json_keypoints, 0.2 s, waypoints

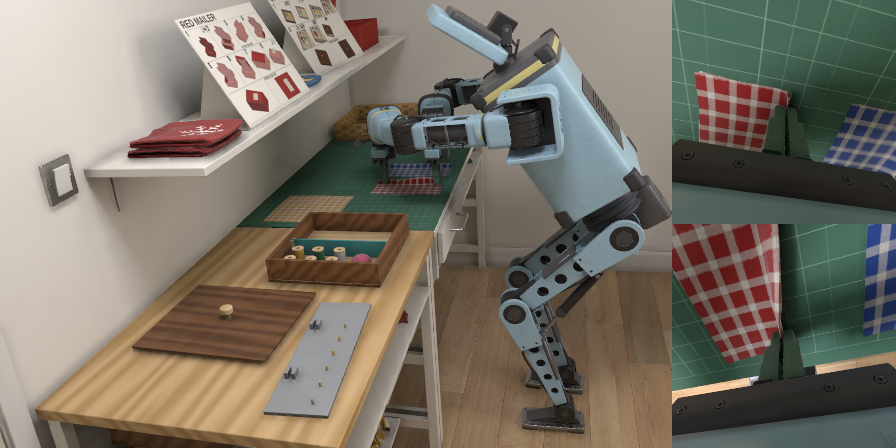R 380 -83 18, 0 1 -100, 0 -100 -1, 3. L 559 -98 18, 0 -1 -100, -1 -100 1, 2. Base. Camera -51 2012 749, 33 -87 -37, -94 -31 -11
{"right": {"points": [379.7, -84.4, 138.3, 380.0, -72.0, 18.4, 380.0, -94.8, 18.2]}, "left": {"points": [559.4, -96.9, 137.9, 559.2, -109.4, 18.1, 559.4, -86.9, 17.8]}, "base": [0.0, 0.0, 0.000]}

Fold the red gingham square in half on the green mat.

{"right": {"points": [379.6, -90.2, 138.8, 380.0, -70.7, 18.9, 380.0, -107.7, 18.6]}, "left": {"points": [559.3, -100.6, 138.9, 559.1, -120.3, 19.1, 559.4, -83.5, 18.7]}, "base": [0.0, -0.1, 0.000]}
